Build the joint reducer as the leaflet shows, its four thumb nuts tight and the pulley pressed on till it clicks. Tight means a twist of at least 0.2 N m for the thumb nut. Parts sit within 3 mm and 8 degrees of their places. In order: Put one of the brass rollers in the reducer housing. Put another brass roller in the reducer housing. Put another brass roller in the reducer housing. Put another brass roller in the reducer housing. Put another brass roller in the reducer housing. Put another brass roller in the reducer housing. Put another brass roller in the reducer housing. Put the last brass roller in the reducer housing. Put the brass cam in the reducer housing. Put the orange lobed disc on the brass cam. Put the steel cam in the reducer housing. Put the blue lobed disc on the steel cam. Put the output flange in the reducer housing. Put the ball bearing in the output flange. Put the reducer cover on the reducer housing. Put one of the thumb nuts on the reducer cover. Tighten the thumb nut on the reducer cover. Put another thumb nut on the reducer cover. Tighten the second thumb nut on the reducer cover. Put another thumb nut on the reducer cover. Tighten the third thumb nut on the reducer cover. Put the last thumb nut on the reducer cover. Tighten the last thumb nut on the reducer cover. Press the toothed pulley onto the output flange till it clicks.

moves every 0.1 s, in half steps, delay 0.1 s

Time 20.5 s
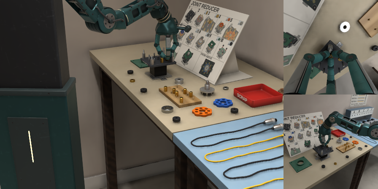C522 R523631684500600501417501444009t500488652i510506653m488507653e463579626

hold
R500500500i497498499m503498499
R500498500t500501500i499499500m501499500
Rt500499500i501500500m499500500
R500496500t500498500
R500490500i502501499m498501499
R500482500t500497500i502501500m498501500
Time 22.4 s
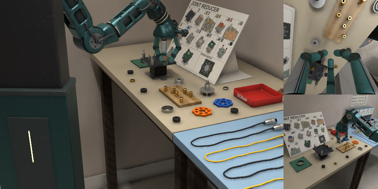C522 R521626652501600501405501468021t500481653i516509652m484509652e454591608

R494538428500518500500
R496546452498512499500
R498544476497506500500
R500536493499504502500
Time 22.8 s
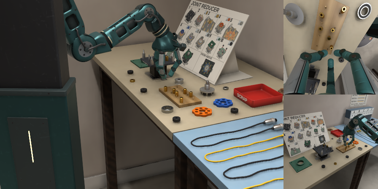C522 R519635635500600501402500482021t500481653i516509652m484509652e448595599

R500522500500502500500
hold
hold
hold
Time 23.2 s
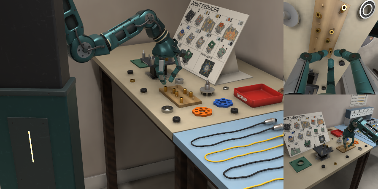C522 R519639635500600500401500483021t500481653i516509652m484509652e447596598

R500512500
R502522501498498499500
R502524501
R499520502500500500500
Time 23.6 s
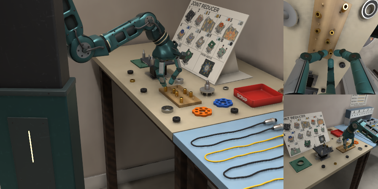C522 R520642635501600500402501482021t500481653i516509652m484509652e446596598

R498516499
R498514499
R500508500
hold
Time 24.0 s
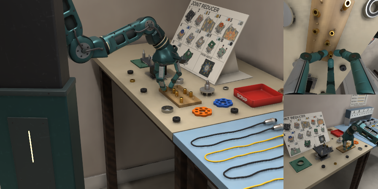C522 R519645635500600500402500482021t500481653i516509652m484509652e446596598

hold
R500500500
Rt500503500i498499500m502499500
Rt500505500i496497500m504498500
Rt500505500m504497500
Rt500505500i495497500m505497500
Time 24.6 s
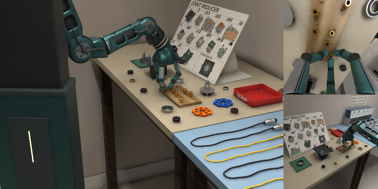C522 R519646635501600500402500482017t500484653i515508653m485509653e446596598

Rt500505500i495497500m505497500
Rt500501500i498499500m501500500
Rt500504498i496497497m505497497
hold
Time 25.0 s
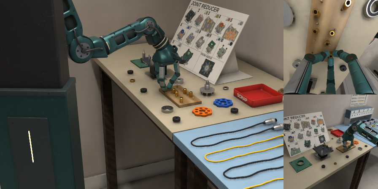C522 R519645635501600500402501482010t500488653i512507654m488507654e446596598

hold
hold
R500488500500502500500t500503498
R500472503500506500500
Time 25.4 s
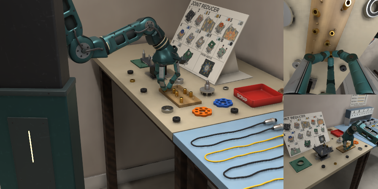C522 R519646635500600500402500482009t500488653i511507652m489507653e446596598

R502458514500508500500
R503452530500510500500
R504456558500510500500
R504462584500510500500
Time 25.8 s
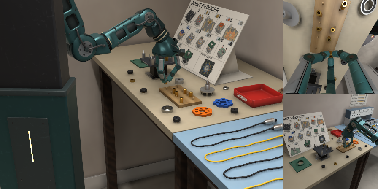C522 R520637638501600500401501488009t500488652i511507652m489507653e448595600

R506464598499508502500
R505466602499508502500
R505466602500508500500
R505466599500508500500
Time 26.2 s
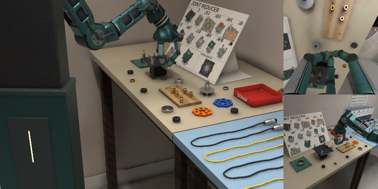C522 R521630655500600500400500494009t500488652i511507652m489507653e456588614

R505466599501508498500
R505468599501508498500
R505474592500508500500
R505484579500508500500
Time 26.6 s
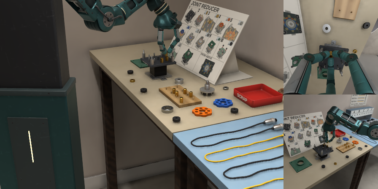C522 R522622680501600499400501501009t500488652i511507652m489507653e463576631

R502504550501508498500
R500520523503508500500
R499518504
hold
